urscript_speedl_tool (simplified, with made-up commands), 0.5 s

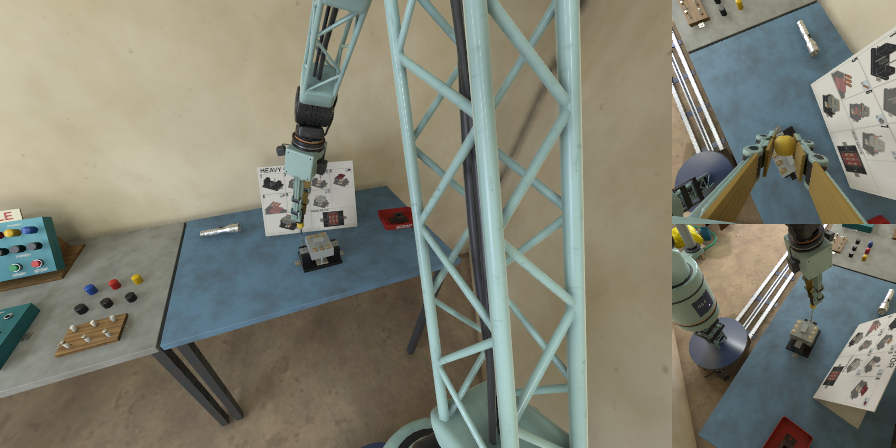R -124 479 686, -20 98 7, 28 -1 96, 31. Base. Head -20 38. Camera 725, 0 61 79, 100 0 0

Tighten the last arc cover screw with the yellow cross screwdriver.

speedl(in_tool([0.004, 0.000, 0.001, 0.31, 0.01, -1.45]), a=5)
rq_move(255)
set_base([0.000, 0.000, 0.000])
set_head([0.00, 0.00])
